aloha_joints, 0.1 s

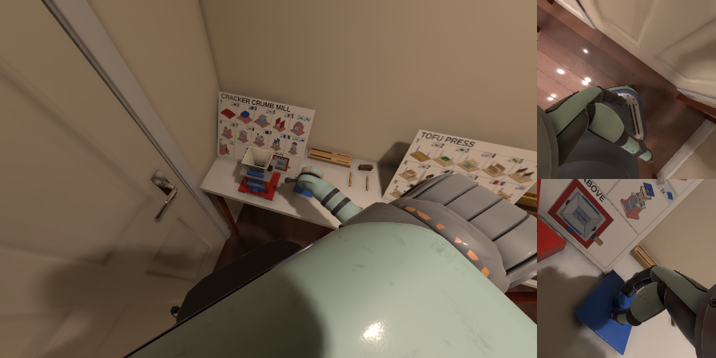R joints -9 22 -8 102 12 -86 91, 339 -382 878, -1 0 -100, 63 -78 0, 33, tips 12 16 104, 18 62 105, 3 62 105. L joints -7 9 -23 31 93 -17 68, 160 205 618, 53 -68 -51, 27 -43 86, 81, tips 13 10 103, 18 -89 104, 3 -90 105. Torso joints 443. Base. Head -29 57. Camera 52 -34 1562, 47 -26 -84, -48 -88 0
[-0.119, 0.161, -0.403, 0.548, 1.620, -0.297, 1.182, 1.00, 0.013, 0.010, 0.103, 0.018, -0.089, 0.104, 0.003, -0.090, 0.105, -0.162, 0.390, -0.148, 1.785, 0.216, -1.509, 1.590, 0.41, 0.012, 0.016, 0.104, 0.018, 0.062, 0.105, 0.003, 0.062, 0.105, 0.443, 0.000, 0.000, 0.000, -0.499, 0.999]

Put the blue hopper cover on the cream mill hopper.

[-0.119, 0.161, -0.403, 0.548, 1.620, -0.297, 1.182, 1.00, 0.013, 0.010, 0.103, 0.018, -0.089, 0.104, 0.003, -0.090, 0.105, -0.161, 0.391, -0.152, 1.772, 0.209, -1.493, 1.593, 0.41, 0.012, 0.017, 0.104, 0.018, 0.062, 0.105, 0.003, 0.062, 0.105, 0.443, 0.000, 0.000, 0.000, -0.499, 0.999]
